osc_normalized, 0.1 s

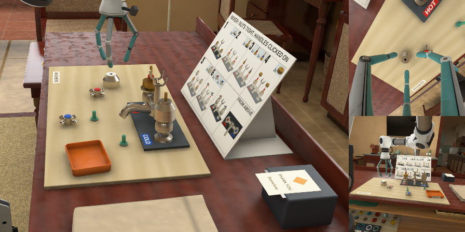R 596 -18 108, 0 -1 -100, -100 -7 0, 64, tips 0 -38 199, 33 19 199, -33 19 199. Base. Camera 298 -1375 626, 31 83 -45, 94 -33 6

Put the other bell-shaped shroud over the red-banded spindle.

[-0.006, 0.013, -0.046, 0.006, -0.007, 0.118, 0.26, 0.000, 0.000, 0.000, 0.000, 0.000, 0.000, 0.000, 0.000, 0.000, 0.000, 0.000, 0.000]
